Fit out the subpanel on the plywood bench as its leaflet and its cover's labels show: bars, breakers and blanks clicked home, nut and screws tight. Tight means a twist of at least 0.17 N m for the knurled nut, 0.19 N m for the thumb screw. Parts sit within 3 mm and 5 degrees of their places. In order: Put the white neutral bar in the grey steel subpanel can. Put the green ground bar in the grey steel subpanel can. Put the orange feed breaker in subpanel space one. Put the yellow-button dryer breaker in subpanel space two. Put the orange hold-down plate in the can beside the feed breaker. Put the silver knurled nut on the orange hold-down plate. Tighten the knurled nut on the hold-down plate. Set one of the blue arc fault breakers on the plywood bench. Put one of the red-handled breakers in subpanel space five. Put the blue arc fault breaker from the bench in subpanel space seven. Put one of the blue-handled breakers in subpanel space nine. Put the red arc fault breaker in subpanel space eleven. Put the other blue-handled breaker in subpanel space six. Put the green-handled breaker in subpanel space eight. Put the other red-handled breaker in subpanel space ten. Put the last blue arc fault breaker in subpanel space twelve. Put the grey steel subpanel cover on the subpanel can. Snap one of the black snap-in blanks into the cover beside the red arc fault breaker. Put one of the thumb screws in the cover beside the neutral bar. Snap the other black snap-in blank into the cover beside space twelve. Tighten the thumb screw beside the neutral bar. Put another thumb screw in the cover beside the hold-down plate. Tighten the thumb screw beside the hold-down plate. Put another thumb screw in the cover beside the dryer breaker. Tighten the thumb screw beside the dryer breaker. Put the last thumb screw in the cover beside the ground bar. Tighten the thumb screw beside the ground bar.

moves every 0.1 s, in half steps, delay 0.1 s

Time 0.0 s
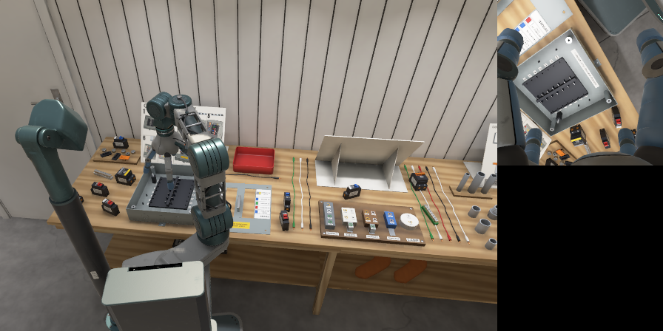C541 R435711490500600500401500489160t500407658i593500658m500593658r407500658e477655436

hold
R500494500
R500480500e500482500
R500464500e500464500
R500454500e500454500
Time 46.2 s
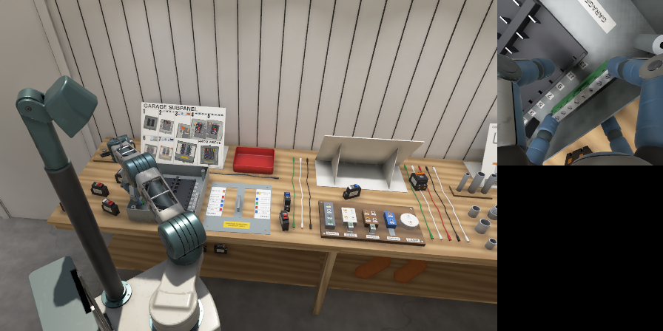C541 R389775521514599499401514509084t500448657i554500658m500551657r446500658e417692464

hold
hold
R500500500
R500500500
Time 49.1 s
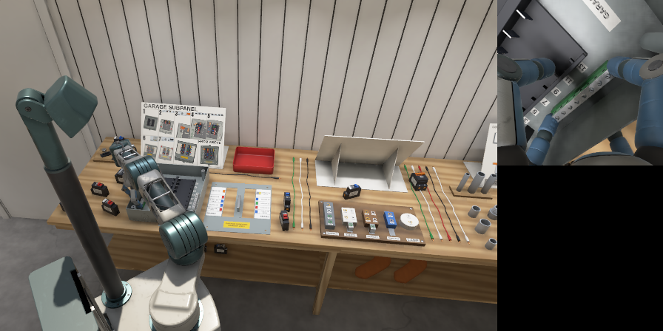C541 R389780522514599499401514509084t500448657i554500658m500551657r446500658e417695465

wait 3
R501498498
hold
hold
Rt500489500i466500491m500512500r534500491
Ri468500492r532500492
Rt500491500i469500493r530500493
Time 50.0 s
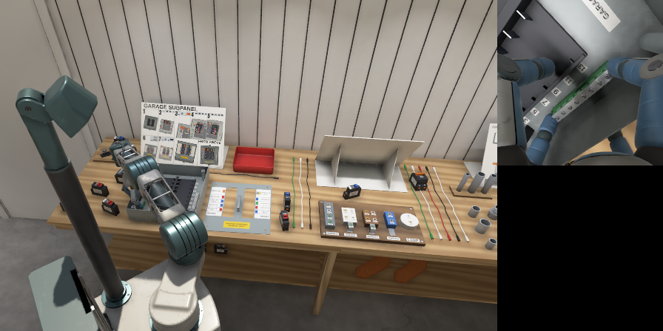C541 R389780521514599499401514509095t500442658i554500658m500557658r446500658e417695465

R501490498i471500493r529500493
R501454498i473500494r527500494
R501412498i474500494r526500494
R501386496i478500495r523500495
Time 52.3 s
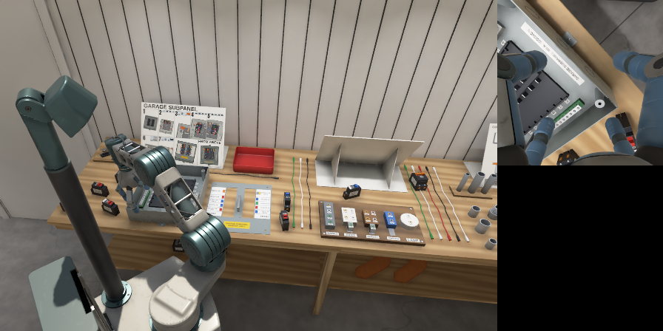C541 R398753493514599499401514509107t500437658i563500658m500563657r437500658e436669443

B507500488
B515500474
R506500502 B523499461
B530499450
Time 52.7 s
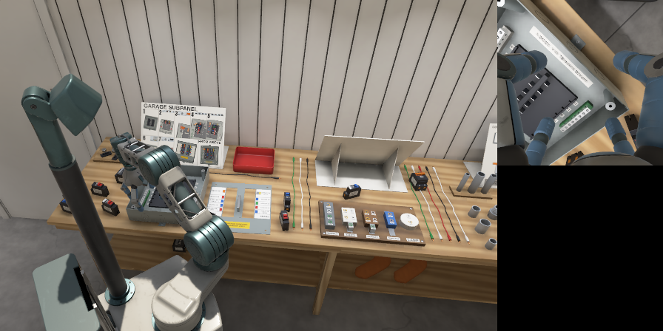C541 R408753497514599498402514515107t500437658i563500658m500563657r437500658e447669447

R504500501 B535498442
B539498434
R503500500 B543497429
R503500500 B545497427
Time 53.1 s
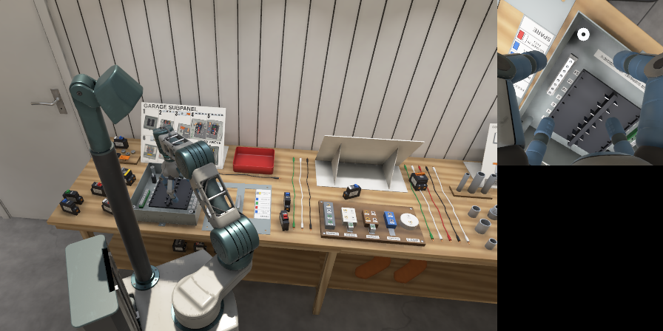C541 R448753510513599496407514533107t500437658i563500658m500563657r437500658e478669453

B545497427
B543497430
B540497434
B536498441
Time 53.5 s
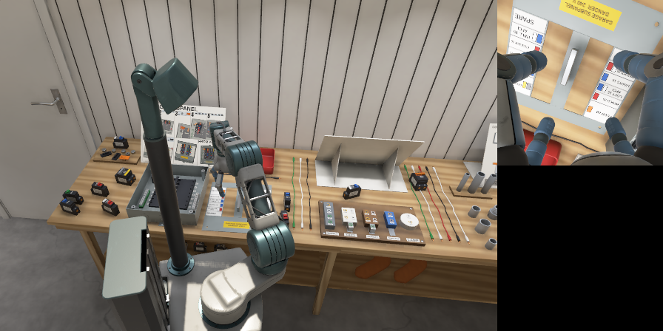C541 R498754514512599493416514553107t500437658i563500658m500563657r437500658e513669452

B531498451
B525499462
B517499474
R494500501 B509499486
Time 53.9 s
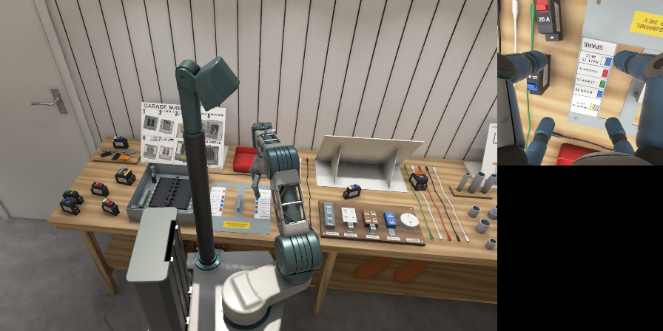C541 R530753511510599491424514564107t500437658i563500658m500563657r437500658e533669448

B504500495
B506500500
B513500501
B521500502
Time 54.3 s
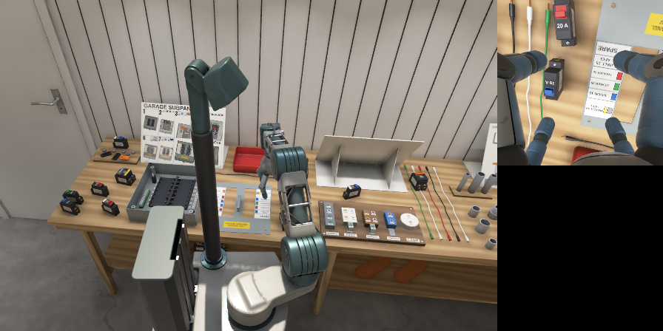C541 R533753510511599491425514565107t500437658i563500658m500563657r437500658e537669448

R503500500 B529500503
B535500504
B541500505
B547500506
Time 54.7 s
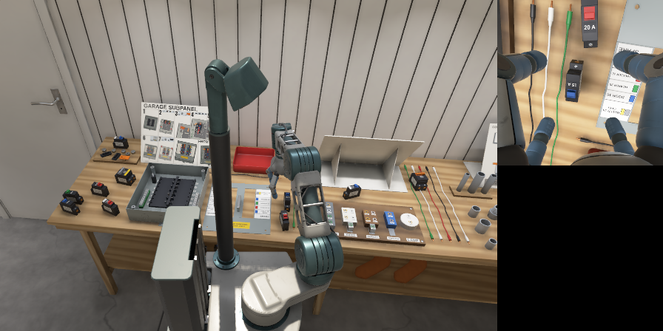C541 R547754511511599491425514565107t500437658i563500658m500563657r437500658e551669448

B553500506
B558500507
B562500507
B565500507
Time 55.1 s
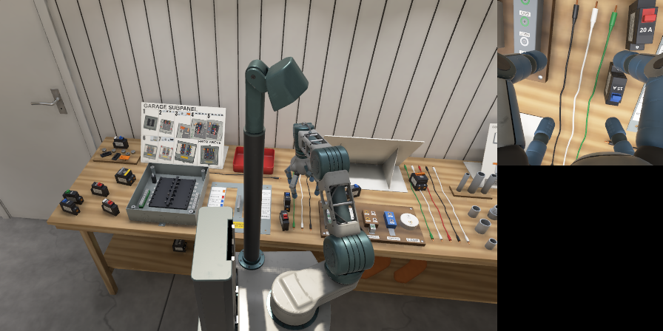C541 R569753512511599491424514563107t500437658i563500658m500563657r437500658e575669450

B567500507
B569501507
B571501507
B571501506
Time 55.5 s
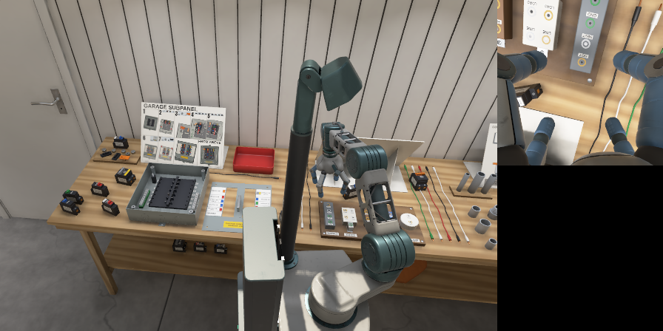C541 R596753514511599491423514562107t500437658i563500658m500563657r437500658e604669452

B570500505
B569500506
B567501507
B564501507
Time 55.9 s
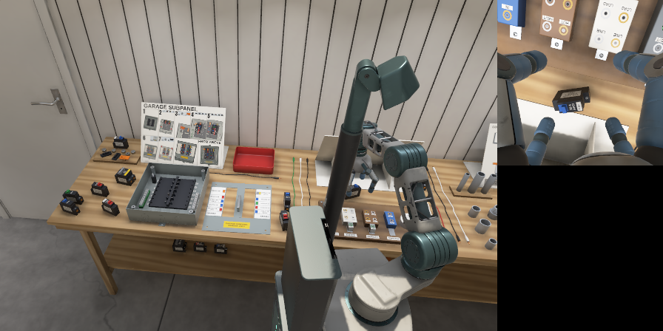C541 R625754516511599492422514561107t500437658i563500658m500563657r437500658e633669455

B560500504
B556500503
B551500505
B546500505
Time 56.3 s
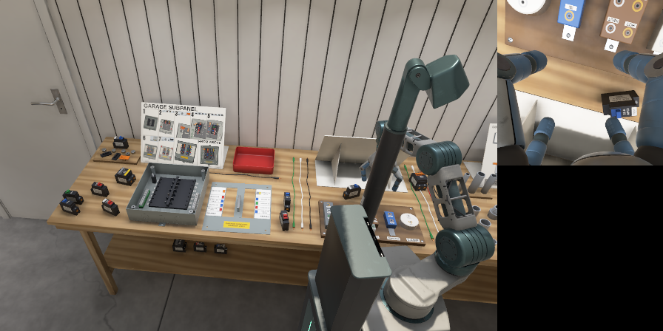C541 R649754519511599492421514559107t500437658i563500658m500563657r437500658e657669457

B540500504
B533500504
B526500503
B519500501
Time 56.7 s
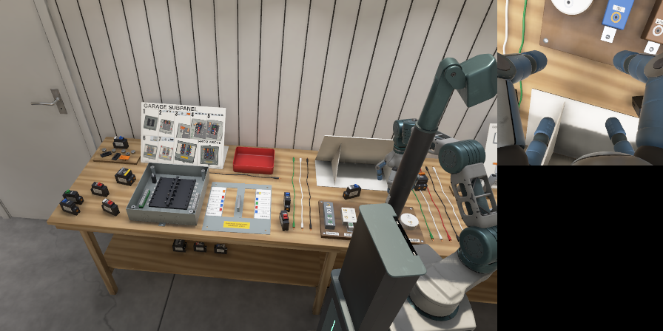C541 R663754521511599492420514558107t500437658i563500658m500563657r437500658e672669459

B512500501
hold
hold
hold
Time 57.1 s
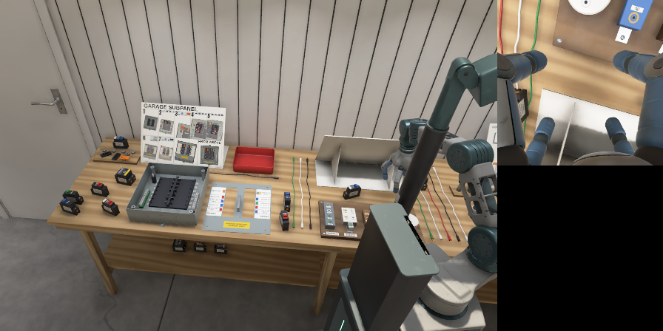C541 R667754521511599492420514558107t500437658i563500658m500563657r437500658e675669459

hold
hold
hold
hold
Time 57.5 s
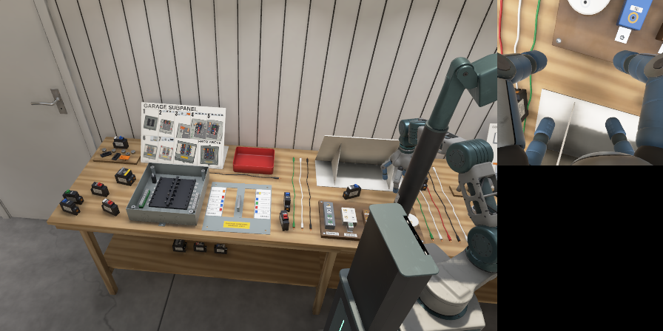C541 R667754521511599492420514558107t500437658i563500658m500563657r437500658e675669459

Rt500498500i504500500m500502500r496500500
Rt500491502i514500500m500509502r486500500
Rt500482502i539500494m500520502r461500494
Rt500475500i548500487m500526500r450500485
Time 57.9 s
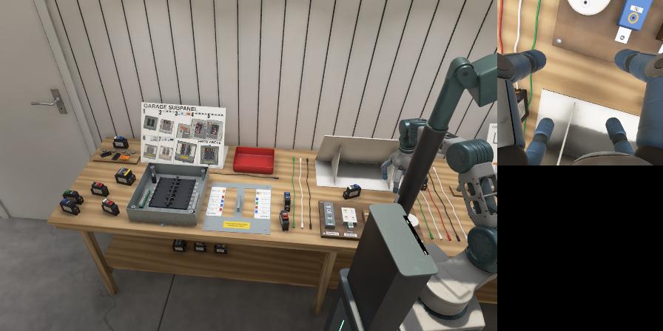C541 R667754521511599492420514558118t500431659i572500658m500568658r428500658e675669459

Ri543500482m500521499r457500483
Rt500488498i527500484r473500484
Rm500505499
Ri506500495
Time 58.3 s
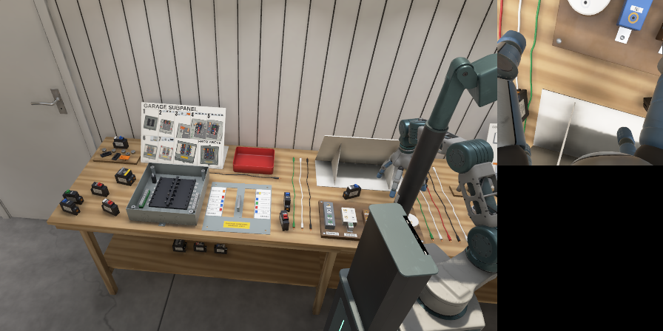C541 R667754521511599492420514558160t500407658i620500641m500592658r379500641e675669459

Ri503500498
R519502495506512505500t500512500m500489500
R557504486514536514500m500488500
R589504479518554525500t500511499m500489499
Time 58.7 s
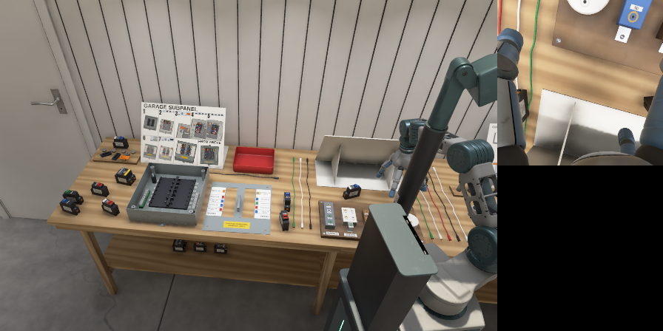C541 R670754521509599494424510564155t500413658i624500638m500588658r376500639e680668455

R597504475519560531500t500510499m500490499
R593506480516560531500t500512500m500489500
R588506486512558533500t500513500m500488500
R580506505509548530500t500513500m500488500
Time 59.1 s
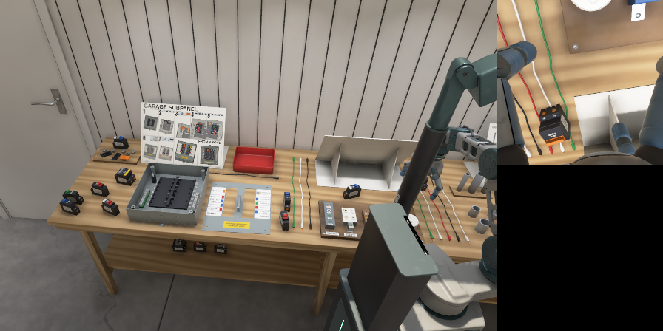C541 R689755517490599508458489590127t500428657i624500638m500574658r376500639e698666444

R563506533507530521500t500512500m500489500
R544506563504514511500t500512500m500489500
R528508586501506506500t500512500m500488500
R524508598t500512500m500488500
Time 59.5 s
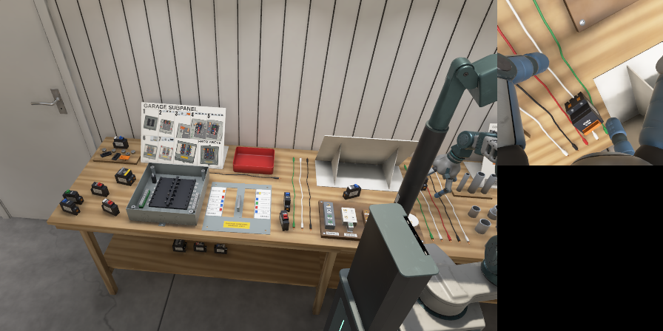C541 R700756526479597515478481596099t500443657i624500638m500561658r376500638e707673452

R521508601t500512500m500488500
R519514589501500498500t500511500m500488500
R516524569t500505500m500488500
R512524543t500504500m500494500
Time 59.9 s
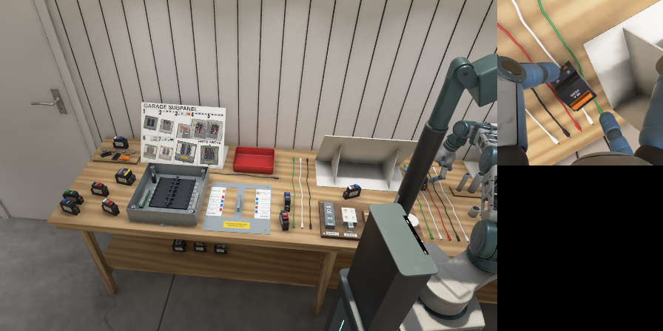C541 R705759546479597514478482596070t500458657i624500638m500547658r376500638e707684471

R506512518t500501500m500498500
Rt500507499i499500501m500492498r501500501
Rt500501500i499500500m500498500r500500499
Rt500505499i499500501m500490498r501500501
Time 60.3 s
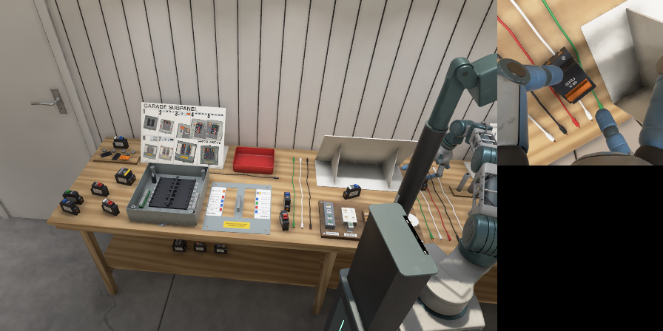C541 R706761550479597514479481596058t500462657i624500638m500540657r377500639e707686473

R502510501500502500500t500497501i501500499m500501501r499500499
R503530502500506500500i501500499
R503540502500506500500m500504501
R502536501t500499500
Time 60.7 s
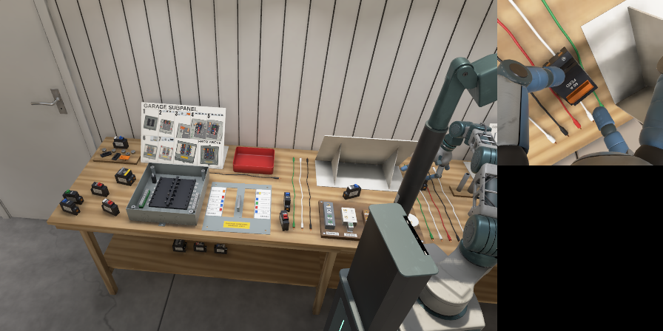C541 R706766550479597515481481596059t500460658i624500638m500538658r376500638e707688473

R500530500
R500528500
R498522499
R498512499
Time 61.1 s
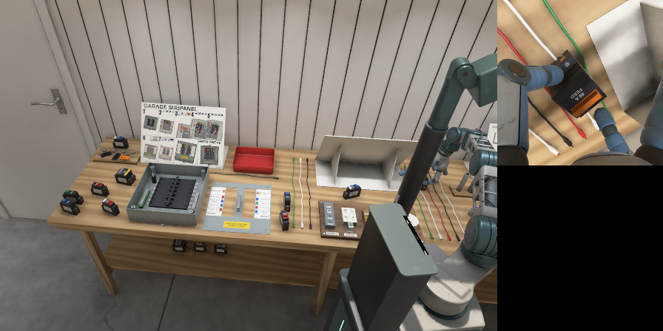C541 R706772550479597515481481596060t500460658i624500638m500540658r376500638e707691474

R501502498
hold
Rt500511500m500489500
Rt500505499i499500501m500492498r501500501
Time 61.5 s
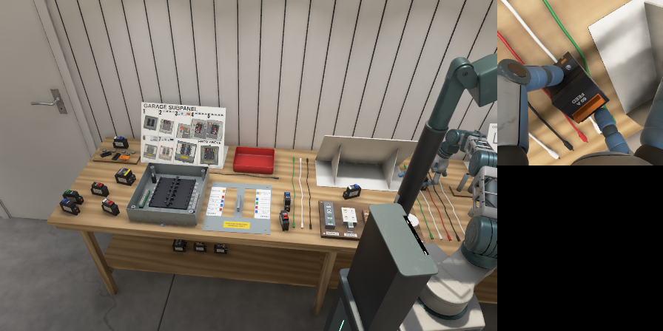C541 R706773550479597515482481596059t500461658i624500638m500539658r376500638e707691474

Rt500511496i495500504m500483494r504500503
R500502500500500500500t500514493i493500506m500476489r507500506
Rt500514494i493500505m500476489r507500506
Rt500516494i493500505m500474489r507500505
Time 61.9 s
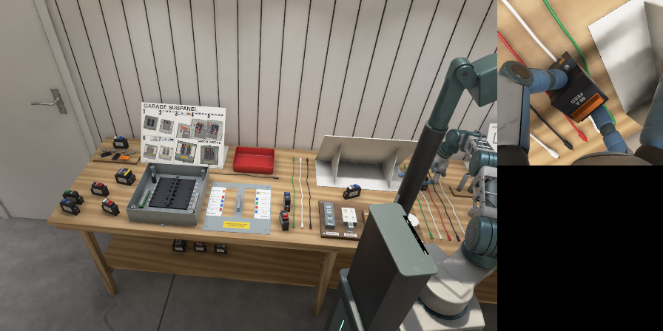C541 R706773550479597516482481596048t500467656i618500643m500534657r382500643e707691473

Ri493500505r507500505
Ri493500505r507500505
R500498500i493500504r507500505
R500492500i493500504m500473488r507500505e501504498
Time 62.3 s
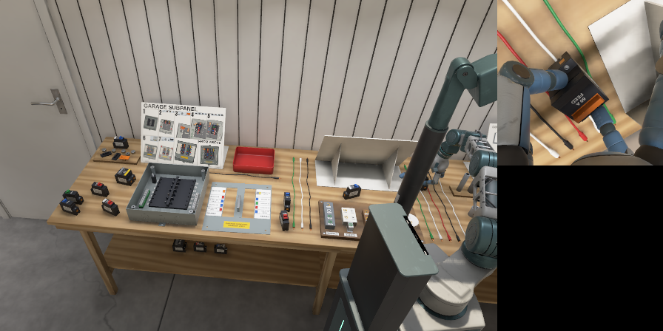C541 R706773550479597516482481596048t500467656i610500648m500534657r390500649e707691473

R500482500i494500504r507500504
R498468499r506500504
R499454502i496500502r505500503
R498442499i495500503r504500502
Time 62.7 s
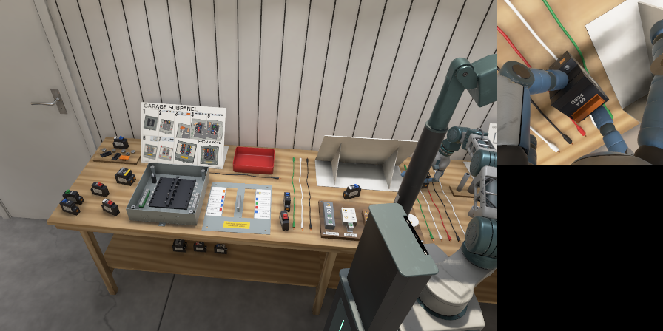C541 R706767550479597515482481596048t500467656i604500652m500534657r397500654e707689473

R501448498i495500503r501500500
R501474498
R500494500i496500502r502500501
hold
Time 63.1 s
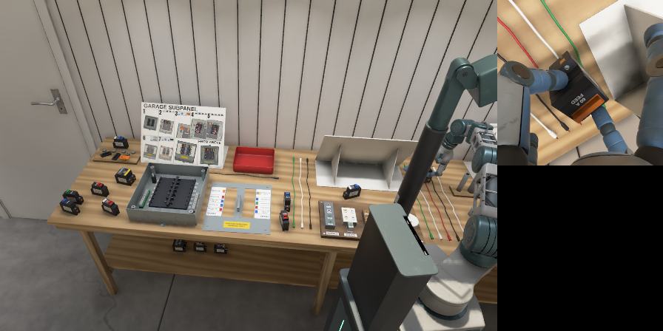C541 R706761550479597515482481596048t500467656i599500655m500534657r399500654e707686473

Rt500514495r504500502
hold
R500492500
R498462496
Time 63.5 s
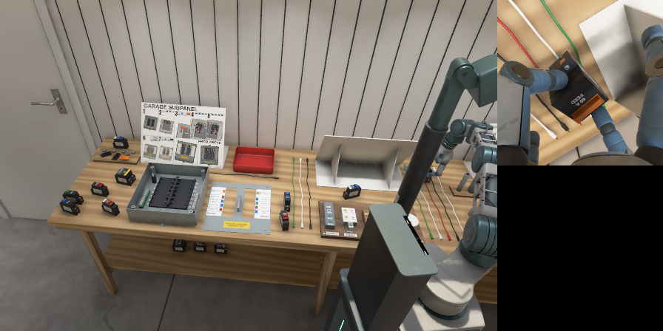C541 R706760550479597515482481596048t500467656i598500656m500534657r402500656e707686473

R496434489
R485442465
R475468439
R468486418
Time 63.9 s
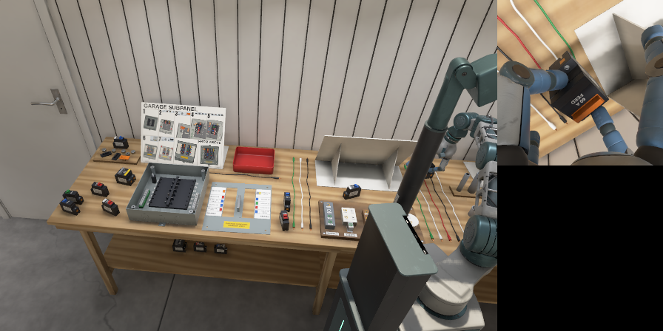C541 R703750543480597515482481596048t500467656i597500656m500534657r402500656e706677465

R463492412e493456413
R461498410
R465498416
R478498447
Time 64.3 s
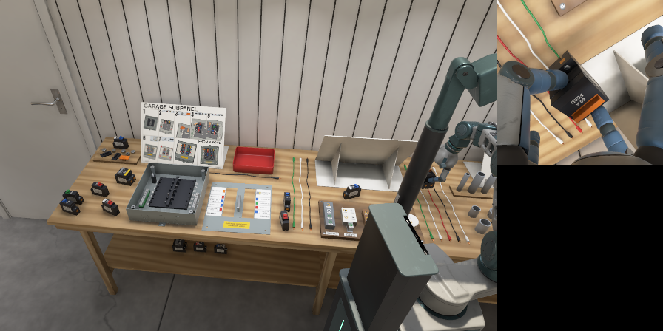C541 R696749525480597516482480596048t500467656i597500656m500534657r402500656e704667446

R491498483
hold
hold
hold
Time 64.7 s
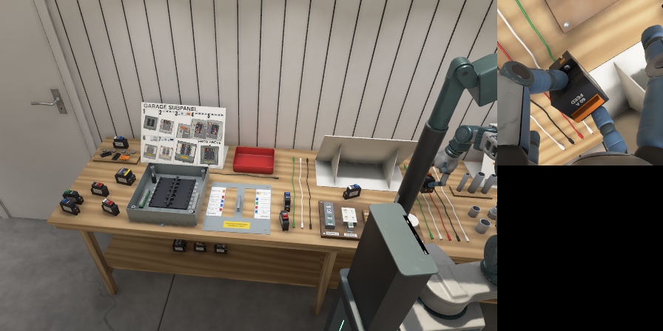C541 R694749523480597516482481596048t500467656i597500656m500534657r402500656e703666445

hold
R501498498
B497500501
R501498498 B493500501
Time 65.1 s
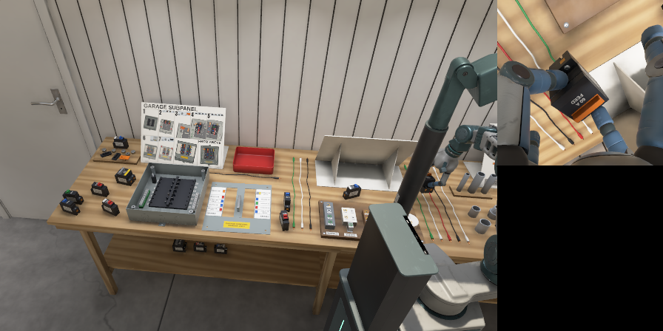C541 R694749523479597515482481596048t500467656i597500656m500534657r402500656e703666445

B489500500
B485500500
B481500500
B478500500
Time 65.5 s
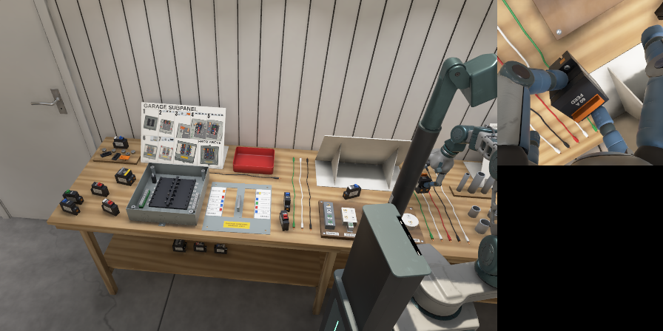C541 R688749522479597515481481596048t500467656i597500656m500534657r402500656e696666444

Rm500472487 B475500499
B471500499
B467500500
B464500500
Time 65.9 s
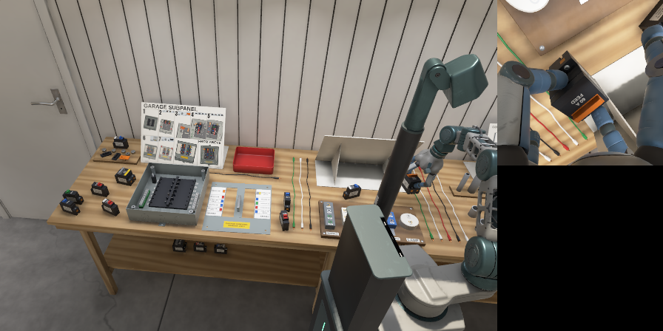C541 R675749521479597515482481596048t500467656i597500656m500534657r402500656e684666443

B461500500
B458500500
B454500500
B451500500
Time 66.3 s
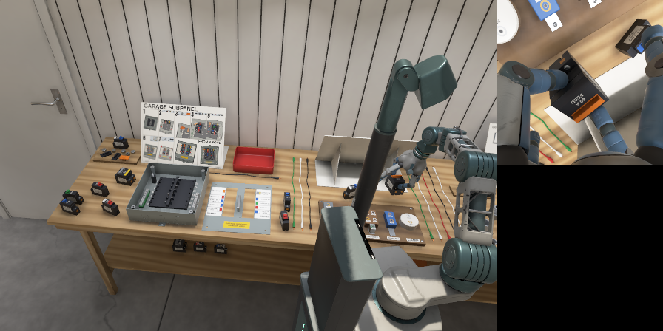C541 R657749519479597515481481596048t500467656i597500656m500534657r402500656e665666441

B449500500
B447500500
B444500500
B441500500
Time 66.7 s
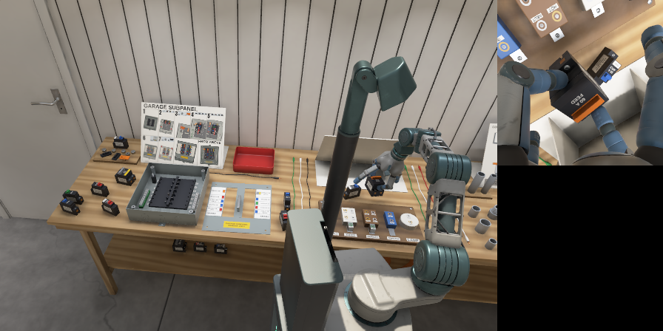C541 R633749516479597515482481596048t500467656i597500656m500534657r402500656e642666439

B438500500
B437500500
B435500500
B433500500
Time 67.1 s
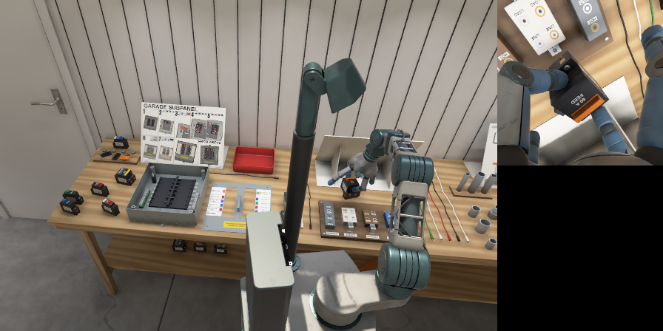C541 R605749514479597515481481596048t500467656i597500656m500534657r402500656e614666436

B431500500
B430500500
B429500500
B428500500
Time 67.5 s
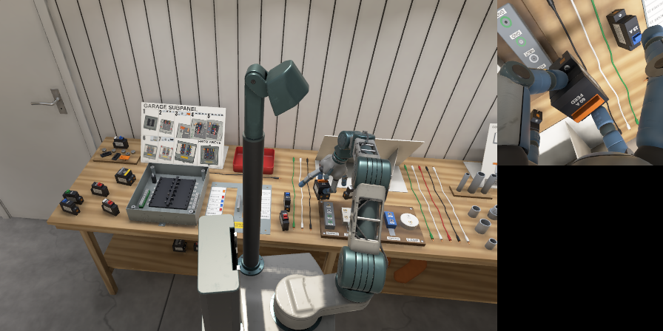C541 R575749510479597515481481596048t500467656i597500656m500534657r402500656e583666433

B427500500
B426500500
B425500500
B425500500
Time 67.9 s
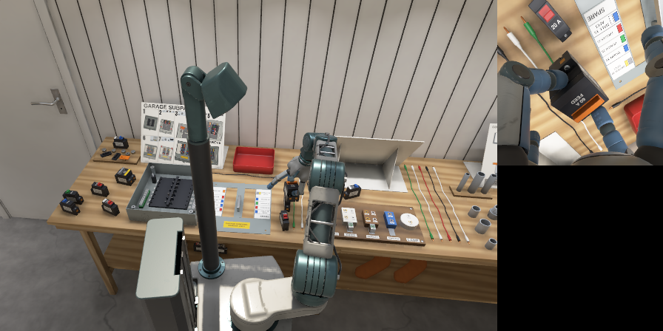C541 R542749507479597515481481596048t500467656i597500656m500534657r402500656e551666429

B425500500
B425500500
B425500500
B426500500
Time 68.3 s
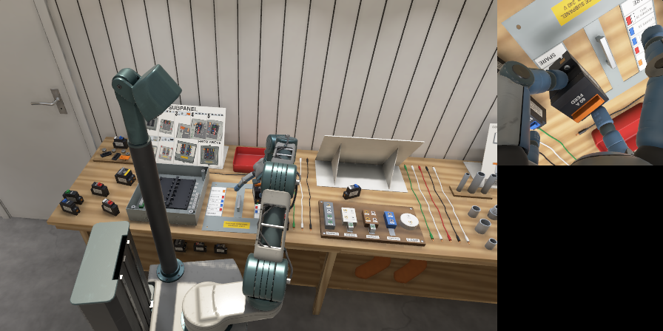C541 R509749504479597515481481596048t500467656i597500656m500534657r402500656e517666426

B427500500
Rt500513496m500471486 B427500500
B428500500
B429500500
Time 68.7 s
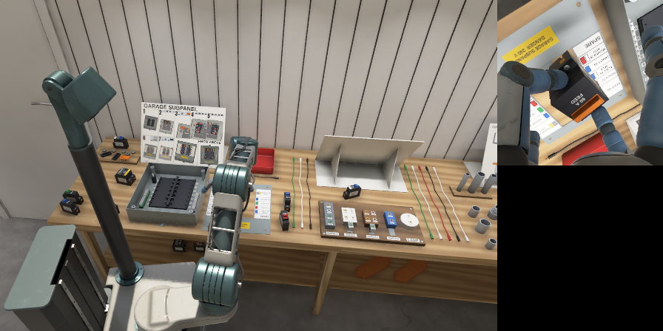C541 R476749500479597515481481596048t500466656i597500656m500534657r402500656e485666423

B431500500
B432500500
B434500500
B436500500
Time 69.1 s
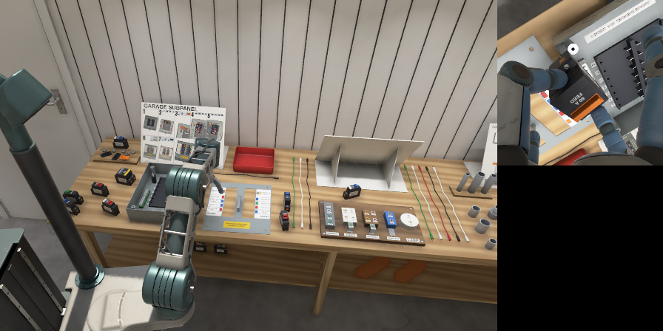C541 R446749497479597515481481596048t500466657i597500656m500533657r402500656e455666420

B438500500
B439500500
B442500500
B445500500
